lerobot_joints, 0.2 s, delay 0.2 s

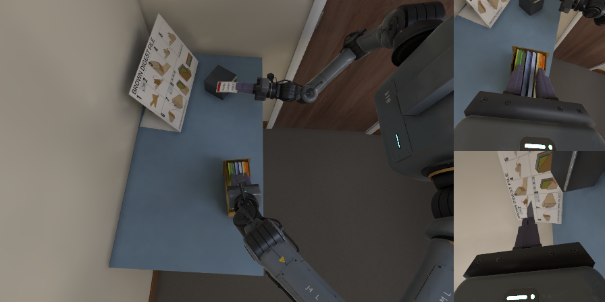R joints -11 41 -41 109 51 -10 -63, 492 -295 985, 100 -9 -5, -5 0 -100, 0. L joints 91 57 -113 109 -26 18 -117, 479 121 1051, 10 -74 -66, -99 -13 0, 30. Torso joints 520. Base. Camera 529 342 1828, 0 -38 -93, -100 -5 2
{"right_j1.pos": -10.7, "right_j2.pos": 41.4, "right_j3.pos": -40.8, "right_j4.pos": 109.4, "right_j5.pos": 50.9, "right_j6.pos": -9.8, "right_j7.pos": -62.9, "right_grip.pos": 0, "left_j1.pos": 90.8, "left_j2.pos": 56.7, "left_j3.pos": -113.1, "left_j4.pos": 109.3, "left_j5.pos": -26.3, "left_j6.pos": 17.8, "left_j7.pos": -117.0, "left_grip.pos": 31, "t1.pos": 520.5, "forward.pos": 0.0, "left.pos": 0.0, "turn_left.pos": 0.0}

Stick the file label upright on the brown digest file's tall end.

{"right_j1.pos": -9.0, "right_j2.pos": 49.9, "right_j3.pos": -43.9, "right_j4.pos": 111.4, "right_j5.pos": 40.7, "right_j6.pos": -2.3, "right_j7.pos": -55.6, "right_grip.pos": 0, "left_j1.pos": 90.7, "left_j2.pos": 56.6, "left_j3.pos": -113.3, "left_j4.pos": 109.3, "left_j5.pos": -26.5, "left_j6.pos": 17.5, "left_j7.pos": -116.9, "left_grip.pos": 31, "t1.pos": 519.4, "forward.pos": 0.0, "left.pos": 0.0, "turn_left.pos": 0.0}
